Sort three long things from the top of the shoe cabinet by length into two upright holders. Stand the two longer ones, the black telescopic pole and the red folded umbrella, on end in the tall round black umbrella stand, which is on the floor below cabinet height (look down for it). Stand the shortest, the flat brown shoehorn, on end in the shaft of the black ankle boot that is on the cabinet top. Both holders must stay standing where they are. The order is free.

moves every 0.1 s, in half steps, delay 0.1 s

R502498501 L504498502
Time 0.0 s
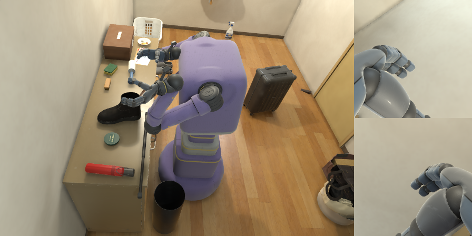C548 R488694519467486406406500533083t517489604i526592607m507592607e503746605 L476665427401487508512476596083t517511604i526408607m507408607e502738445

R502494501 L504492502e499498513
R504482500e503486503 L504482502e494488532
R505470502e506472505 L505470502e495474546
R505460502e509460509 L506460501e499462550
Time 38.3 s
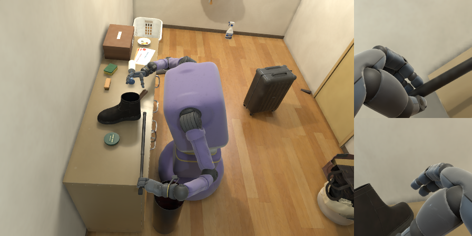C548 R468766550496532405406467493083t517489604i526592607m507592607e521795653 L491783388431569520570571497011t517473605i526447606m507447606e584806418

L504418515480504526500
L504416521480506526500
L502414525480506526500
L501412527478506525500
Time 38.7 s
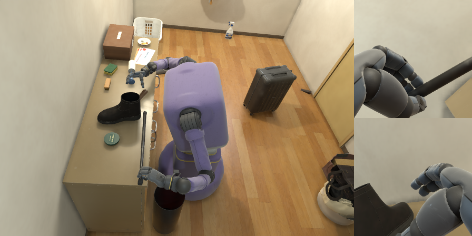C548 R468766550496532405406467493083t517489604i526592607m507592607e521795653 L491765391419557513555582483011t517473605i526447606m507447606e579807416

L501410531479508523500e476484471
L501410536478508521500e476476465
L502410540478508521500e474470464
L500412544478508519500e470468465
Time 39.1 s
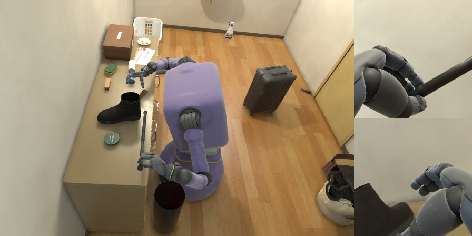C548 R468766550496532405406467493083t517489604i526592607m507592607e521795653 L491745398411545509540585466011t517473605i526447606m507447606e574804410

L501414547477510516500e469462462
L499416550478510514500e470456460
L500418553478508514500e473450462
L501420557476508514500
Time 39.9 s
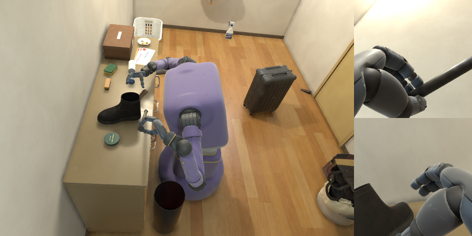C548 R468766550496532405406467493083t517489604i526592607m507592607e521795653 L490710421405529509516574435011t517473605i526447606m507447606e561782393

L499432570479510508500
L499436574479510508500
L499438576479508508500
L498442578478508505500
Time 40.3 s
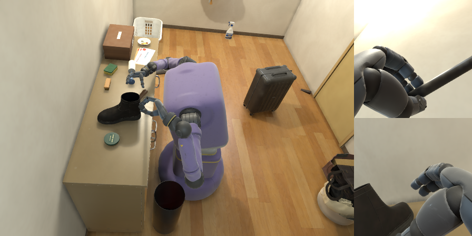C548 R468766550496532405406467493083t517489604i526592607m507592607e521795653 L489696437404525511507563422011t517473605i526447606m507447606e555764388

L499444581478508505500
L499448585478508505500
L498450582480508504500
L499444570488506503500
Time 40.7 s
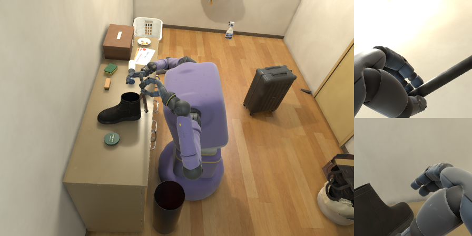C548 R468766550496532405406467493083t517489604i526592607m507592607e521795653 L488684454404524513501549413011t517473605i526447606m507447606e549743388

L501438551e477424522
L503442537
L501452527500500500500
L502470516t504484495
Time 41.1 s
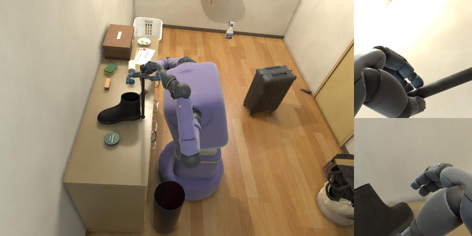C548 R468766550496532405406467493083t517489604i526592607m507592607e521795653 L488672465404524513499545411011t515473605i526446606m507446606e545727393

hold
L503496499
hold
hold
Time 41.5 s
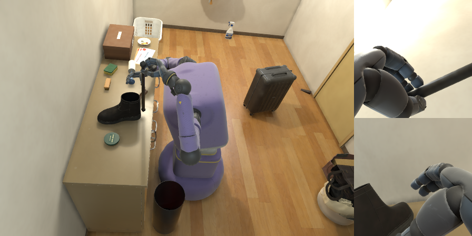C548 R468766550496532405406467493083t517489604i526592607m507592607e521795653 L488670466404524513499545411011t516473605i526447606m507447606e544723394

hold
L513478491505508502500
L525462478508514501500
L543462458509514500500
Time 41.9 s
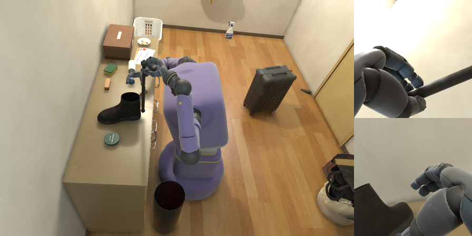C548 R468766550496532405406467493083t517489604i526592607m507592607e521795653 L489667465404523517495547412011t516473605i526447606m507446606e544723394

L559472443507512499500
L564490430503508499500
L562508429499504497500
L557526431
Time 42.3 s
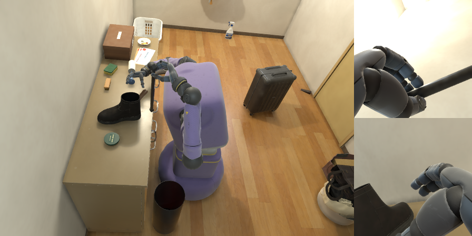C548 R468766550496532405406467493083t517489604i526592607m507592607e521795653 L501664452406524525489550414011t516473605i526447606m507447606e547727392

L554538434497500497500
L547550435495498496500
L540556439495496498500
L534564445493494497500t504484494i500511495
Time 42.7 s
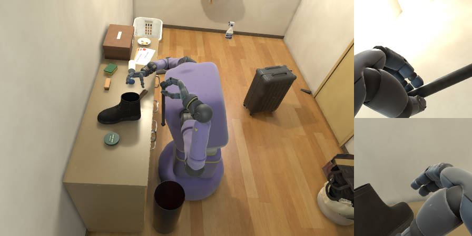C548 R468766550496532405406467493083t517489604i526592607m507592607e521795653 L512674437407526524491547412011t516473605i526447606m507447606e551739389

L530568448494494495500
L526572452494492495500
L522576455491492496500
L519578458491492496500e514568504
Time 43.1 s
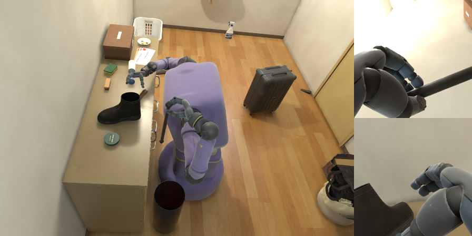C548 R468766550496532405406467493083t517489604i526592607m507592607e521795653 L517690425406530518497542409011t517473605i526447606m507446606e553753388

L515580461492490494500e516568507
L511582466490488493500
L506584468490488493500
L505584469489488495500
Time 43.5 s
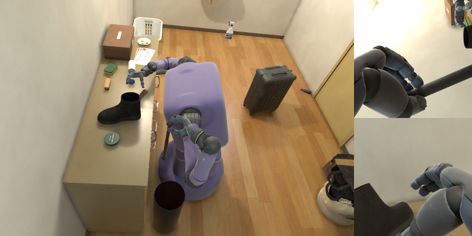C548 R468766550496532405406467493083t517489604i526592607m507592607e522795653 L520707417407534509504536407011t517473605i526447606m507446606e556768389

L505584474487486494500
L503584479485482493500e514562524
L500578485484480491500
L501558492486482492500
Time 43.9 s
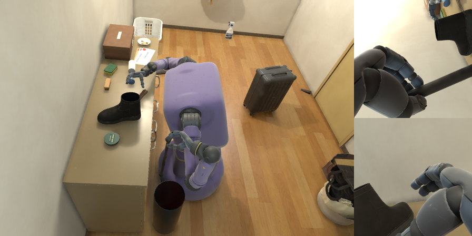C548 R468766550496532405406467493083t517489604i526592607m507592607e521795653 L520729410408539493518525405010t518472605i526447606m507447606e557783394

L501534498489486495500t502485495e516522514
L502514501493492497500e516510507
hold
hold
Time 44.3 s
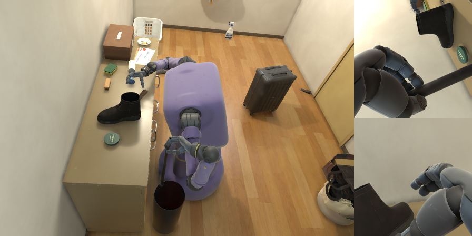C548 R468766550496532405406467493083t517489604i526592607m507592607e521795653 L520736409411542482527517405010t518472605i526447606m507447606e560790397

hold
Le511500500
Le529500504
Le541500507
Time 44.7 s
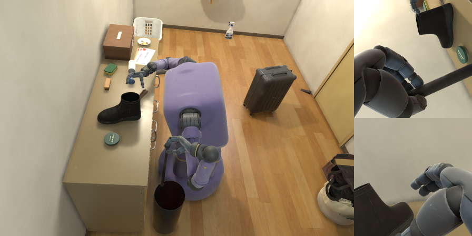C548 R468766550496532405406467493083t517489604i526592607m507592607e521795653 L520736409411542482527517405010t518472605i526447606m507447606e561789397

Le544498509
Le546496510
Le548492511
L502496501e547492512
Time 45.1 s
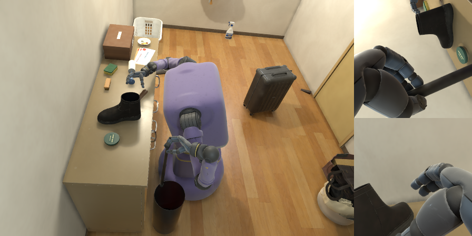C548 R468766550496532405406467493083t517489604i526592607m507592607e521795653 L520736409411542482527517405010t518472605i526447606m507447606e571789399

Le547488512
Le544490513
Le544486513
Le548482515
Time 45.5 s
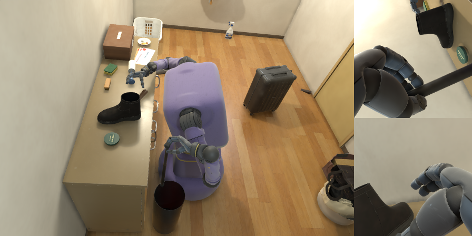C548 R468766550496532405406467493083t517489604i526592607m507592607e521795653 L520736409411542483527517405010t518472605i526447606m507447606e581787402

Le545482516
Le545478518
Le545474518
Lt501486496i500512495e546476520
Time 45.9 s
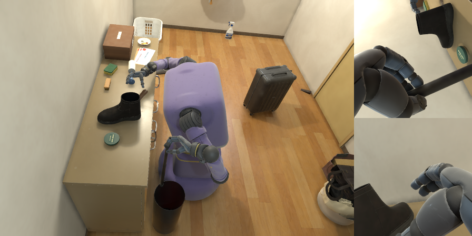C548 R468766550496532405406467493083t517489604i526592607m507592607e521795653 L520736409411542483527517405010t518472605i526447606m507447606e592783405

Le539474520
Re502496501 Le539468520
Le540466522
L499496502e537466521
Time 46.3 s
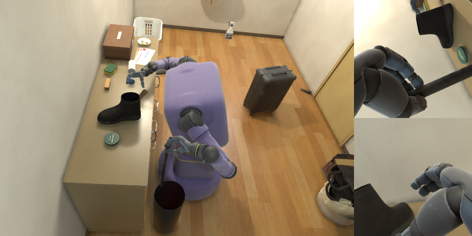C548 R468766550496532405406467493083t517489604i526592607m507592607e522794653 L520736409411542483527517405010t517473605i526447606m507447606e601777410

L501504503e525480518
L505530504498498499500e505522513
L504558506497496497500
L502580510497494497500
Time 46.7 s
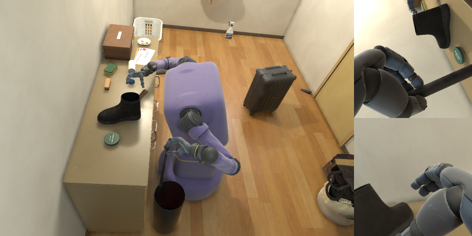C548 R468766550496532405406467493083t517489604i526592607m507592607e522794653 L520741410411542481528516405010t517473605i526447606m507447606e607776415

L501592512497492497500e517556556
L501594512497494497500e517552560
L504596511500494496500e513552565
L504596511500494496500e509550568
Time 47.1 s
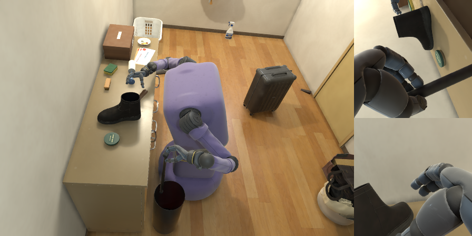C548 R468766550496532405406467493083t517489604i526592607m507592607e521795653 L520762412413544476533514406010t517473605i526447606m507447606e610788426

L504594511498494495500e508546569
L504594511496494494500e505538568
L502594510498494495500e507526567
L503596508500494496500e504522565
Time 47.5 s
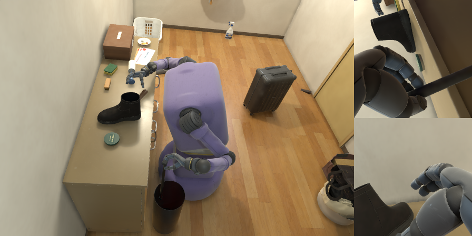C548 R468766550496532405406467493083t517489604i526592607m507592607e521795653 L520783414416546472537511408010t517473605i526447606m507447606e611799442

L504596506499496497500e494526561
L504596502
L504596502
L502596501e488518536
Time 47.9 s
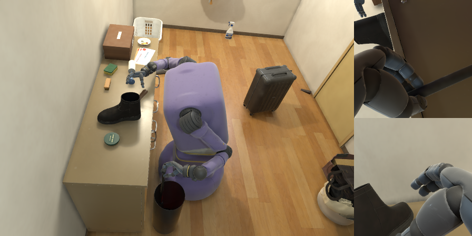C548 R468766550496532405406467493083t517489604i526592607m507592607e521795653 L520805415417547470540511409010t518473605i526447606m507447606e610805456

L502596501e507494519
L502596501e515484505
L504596502e512486497
L502598501e497502497
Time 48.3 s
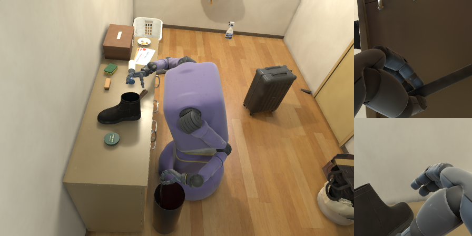C548 R468766550496532405406467493083t517489604i526592607m507592607e521795653 L519827416417547470539511409010t518473605i526447606m507447606e610806462

L503596499e484518502
L502596501e484516493
L502590501e486514487
L502578501
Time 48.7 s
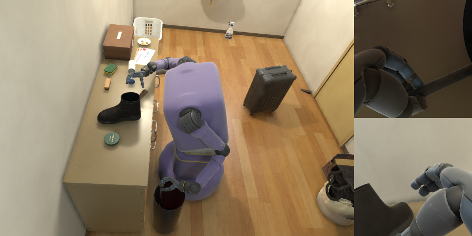C548 R468766550496532405406467493083t517489604i526592607m507592607e521795653 L519849416417547470539511409010t518473605i526447606m507447606e608808462

L502562501
L502542501
L502528501501500498500
L502524501
